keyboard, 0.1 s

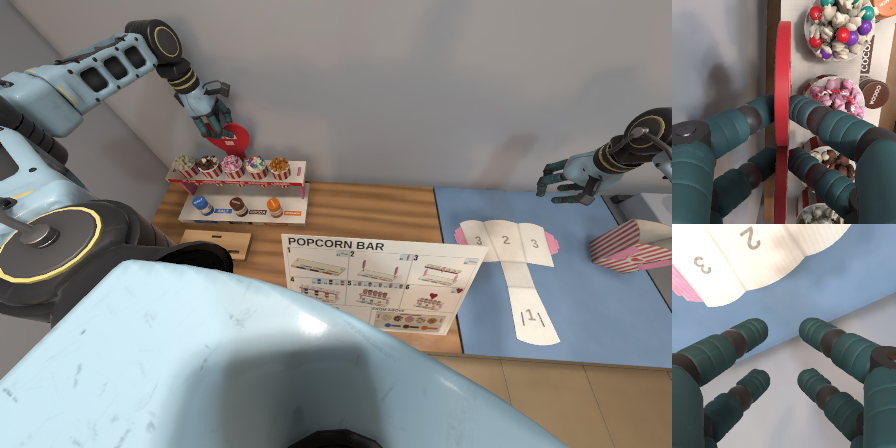R 529 442 332, 13 97 23, -84 -2 55, 17, tips 19 -17 131, 19 17 131, -19 17 131, -19 -17 131. L -313 433 524, 18 98 4, -3 4 -100, 0, tips 19 8 130, 19 -8 130, -19 -9 128, -19 8 128. Base. Head 27 62. Camera 682, 0 88 47, 100 0 0

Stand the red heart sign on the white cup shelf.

L> f2
